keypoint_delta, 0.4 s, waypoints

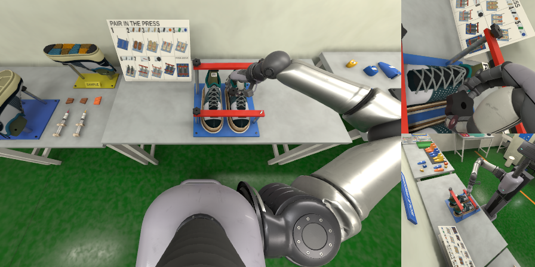R 134 437 389, 0 100 0, -65 0 76, 29, tips 13 18 104, 20 59 106, 5 59 106, -8 35 47. Base. Head 0 66. Camera 1447, 0 91 41, 100 0 0

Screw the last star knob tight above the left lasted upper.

R625523465499501523501501479t502521494i499489498m500489497r500500500 B500500500 E500500
